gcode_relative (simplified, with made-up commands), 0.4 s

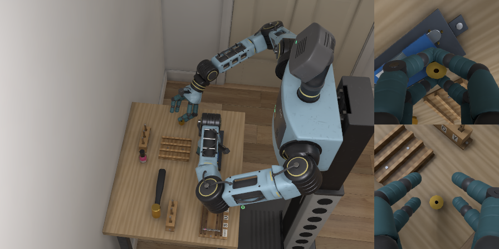R 463 -216 79, 48 43 -77, 67 -75 0, 36, tips 19 -26 131, 19 26 131, -19 30 131, -19 -30 131. L 336 -49 54, 0 0 -100, 62 78 0, 0, tips 19 1 127, 19 -5 132, -19 -3 129, -19 4 130. Base. Camera 357 877 1606, 4 -56 -82, -100 -7 0

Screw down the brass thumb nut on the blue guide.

T2 G91 G1 X0.4 Y0.2 Z-0.2 A0.0 B0.0 C-47.1 S0.0
